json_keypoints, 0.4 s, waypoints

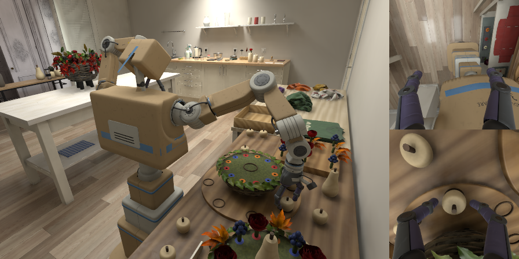R 25 -683 52, -1 0 -100, -86 52 1, 63, tips 0 -40 146, 0 39 146. L 251 130 315, 0 0 -100, 0 -100 0, 126, tips 0 75 146, 0 -74 147. Base. Camera -679 -744 648, 76 50 -42, 53 -85 -4
{"right": {"points": [25.4, -682.7, 172.0, 60.1, -704.0, 51.8, -10.9, -661.2, 52.3], "thumb": [0.0, -40.2, 145.7], "index": [0.0, 39.3, 146.3]}, "left": {"points": [251.7, 129.9, 434.5, 251.5, 57.0, 314.5, 251.4, 203.1, 314.6], "thumb": [0.0, 74.6, 146.0], "index": [0.0, -74.0, 146.6]}, "base": [0.0, 0.0, 0.000]}

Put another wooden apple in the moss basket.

{"right": {"points": [26.4, -687.9, 201.2, 61.3, -711.4, 81.1, -10.5, -666.3, 81.3], "thumb": [0.0, -41.1, 145.7], "index": [0.0, 39.8, 146.3]}, "left": {"points": [251.5, 130.1, 434.5, 251.4, 57.0, 314.6, 251.3, 203.1, 314.5]}, "base": [0.1, 0.0, 0.000]}
